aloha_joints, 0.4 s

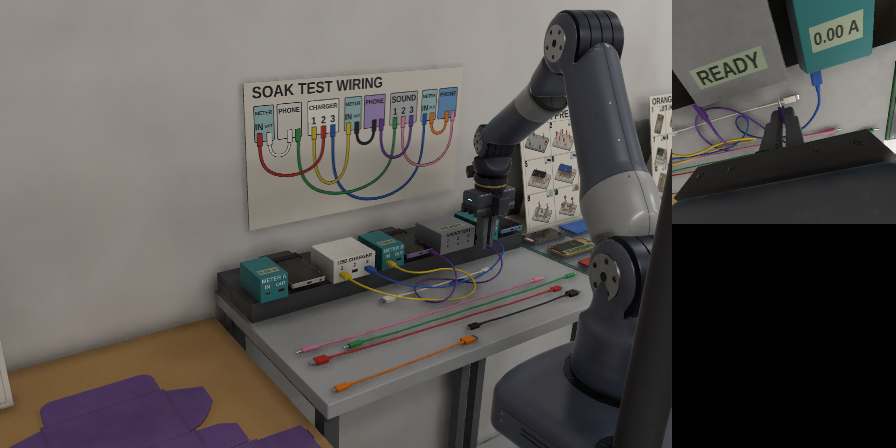R joints 20 42 83 0 56 -20, 510 -167 73, 0 0 -100, -1 -100 0, 8. Torso joints 524. Base. Camera -379 798 591, 78 -51 -35, -54 -84 1
[0.357, 0.724, 1.447, 0.000, 0.972, -0.349, 0.07, 0.524, 0.000, 0.000, 0.000]

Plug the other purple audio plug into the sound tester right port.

[0.349, 0.755, 1.413, 0.001, 0.972, -0.339, 0.00, 0.524, 0.000, 0.000, 0.000]
